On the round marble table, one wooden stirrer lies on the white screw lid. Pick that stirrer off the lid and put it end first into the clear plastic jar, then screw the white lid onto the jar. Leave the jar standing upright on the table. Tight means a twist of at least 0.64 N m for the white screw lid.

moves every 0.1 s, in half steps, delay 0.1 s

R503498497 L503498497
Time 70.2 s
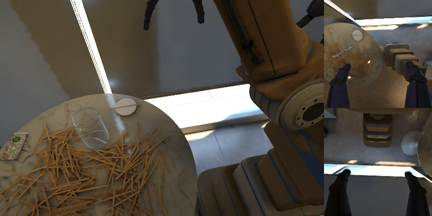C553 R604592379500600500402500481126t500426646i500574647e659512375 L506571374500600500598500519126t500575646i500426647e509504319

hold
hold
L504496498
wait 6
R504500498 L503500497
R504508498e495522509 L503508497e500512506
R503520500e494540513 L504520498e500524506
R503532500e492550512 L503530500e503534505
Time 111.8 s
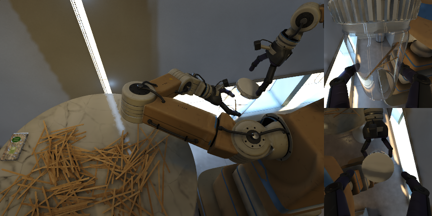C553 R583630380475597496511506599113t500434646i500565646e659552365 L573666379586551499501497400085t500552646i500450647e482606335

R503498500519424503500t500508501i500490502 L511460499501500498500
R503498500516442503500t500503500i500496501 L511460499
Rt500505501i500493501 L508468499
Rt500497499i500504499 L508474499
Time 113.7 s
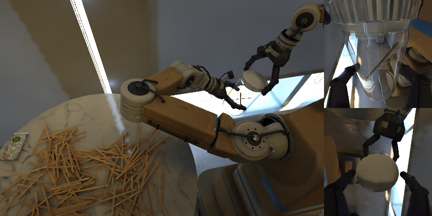C553 R583631381475597496474497596105t500440646i500561647e659552364 L575656380586551500501497400085t500552646i500450647e482603334

Rt500497500i500496500
Ri500496500
Ri500495500
Ri500495500
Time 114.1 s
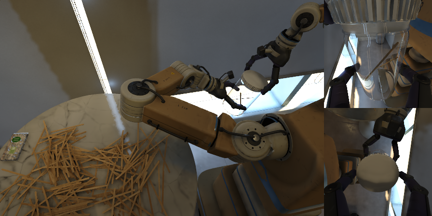C553 R583631381475597496474497596098t500441646i500556647e659552364 L575656380586551500501497400085t500552646i500450647e482603334

Rt500502500i500499500
Rt500513501i500485501
Rt500523500i500469498
Rt500530499i500458494
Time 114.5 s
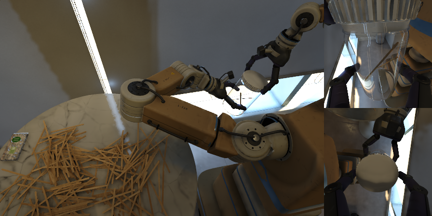C553 R583631381475597496474497596093t500443646i500553647e659552364 L575656380586551500501497400085t500552646i500450647e482603334

Rt500528499
Rt500529498i500457493
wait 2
R503496497488542498500
R503496497479586497500
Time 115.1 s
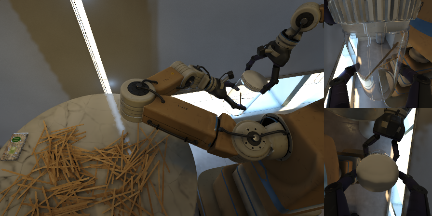C553 R583631381476597496478498598091t500445646i500553647e659552364 L575656380586551500502497400085t500552646i500450647e482603334

R501498498474602496500
R501498498474602496500 L503496500
R503496497474602496500
R503496497474604496500
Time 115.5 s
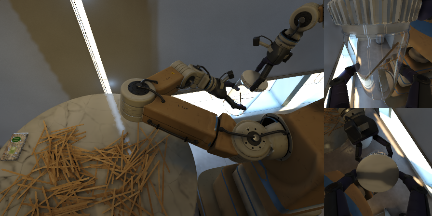C553 R582631381475597496550516585091t500445646i500553647e659554368 L575656380586551499501497400085t500552646i500450647e482603334

R503498497473604495500
R503498497473602495500
R503498497474602496500
R501496498474602496500 L503496497
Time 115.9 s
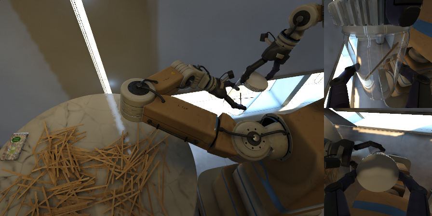C553 R583631380475597496596525511091t500445646i500553647e658558374 L575655380586551499501497400085t500552646i500450647e482603334

R501496498474604496500
R503498497474604496500
R504498498474602496500
R503496500474602496500 L504496498
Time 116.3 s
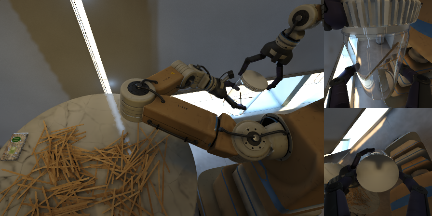C553 R583631380475597496580518443091t500445646i500553647e657561377 L575655379586551499501497400085t500551646i500450647e482603334

R501496498475600495500e489512507
R501498498473604495500
R504498498474604496500e496504502
R504498498474604496500e498498496
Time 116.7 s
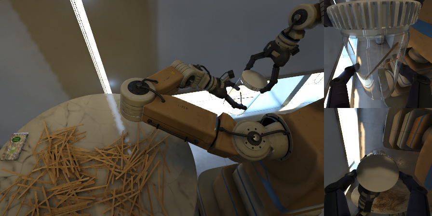C553 R582631380475597496518500402091t500445646i500553647e656565380 L576655379586551499501497400085t500551646i500449647e482603334

R504496498473604495500e498498496
R503496500473602495500e497500497 L501496498
R503498500474604496500e496502499
R501498498474604496500e497504500
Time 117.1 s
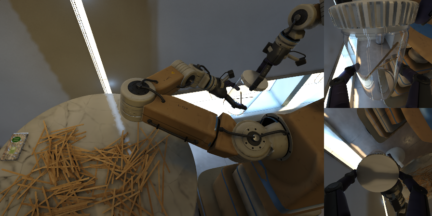C553 R583631381476597496444483419091t500445646i500553647e656564379 L575655380586551499501496400085t500551646i500449647e482603334

R504496498474602496500e497502500
R504496498474596496500e498498499
R503498500484562497500 L503496500
hold
